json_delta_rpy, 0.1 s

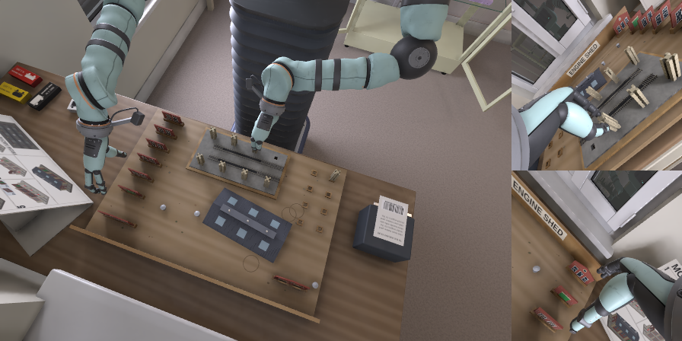R 633 -246 148, 0 0 -100, 100 0 0, 81, tips 13 -10 103, 18 89 104, 3 90 105. L 404 42 74, 3 -3 -100, -100 -2 -3, 4, tips 13 -27 104, 13 -49 106, 5 -38 53. Base. Camera 770 132 758, -39 -9 -92, -33 94 4

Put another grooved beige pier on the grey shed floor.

{"left": {"position": {"x": 0.9, "y": -0.3, "z": 0.9}, "grip": 0.02, "thumb": {"thumb_x": -1.0, "thumb_y": 5.0, "thumb_z": 1.0}, "index": {"index_x": -1.0, "index_y": -3.0, "index_z": 1.0}}}
